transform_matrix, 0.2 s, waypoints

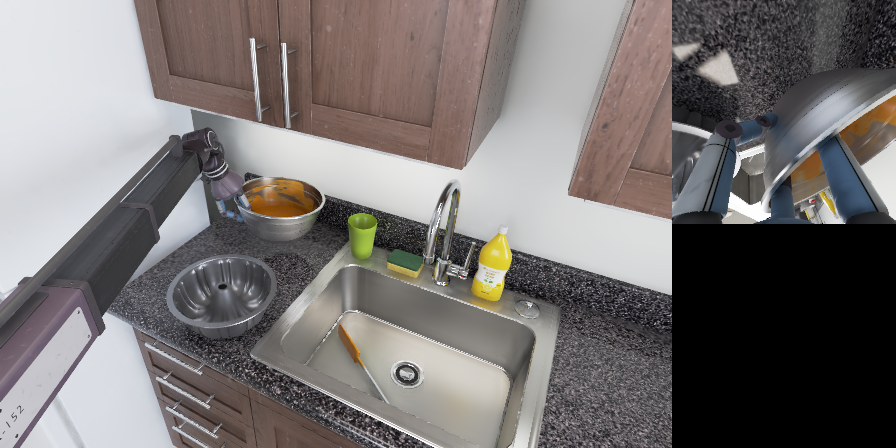R 915 282 1062, 29 -22 -93, 74 -57 36, 1, tips 0 -16 147, 5 0 144, -4 -2 145. Camera 92 -447 1759, 73 39 -56, 48 -88 1
matrix: 0.608 0.741 0.286 0.915 0.794 -0.565 -0.223 0.282 -0.004 0.363 -0.932 1.062; gripper: 0.001; thumb: 0.000 -0.016 0.147; index: 0.005 0.000 0.144; middle: -0.004 -0.002 0.145

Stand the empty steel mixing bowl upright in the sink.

matrix: 0.608 0.727 0.320 0.912 0.794 -0.556 -0.245 0.281 0.000 0.403 -0.915 1.066; gripper: 0.029; thumb: 0.000 0.012 0.130; index: -0.023 -0.014 0.119; middle: 0.025 -0.014 0.118
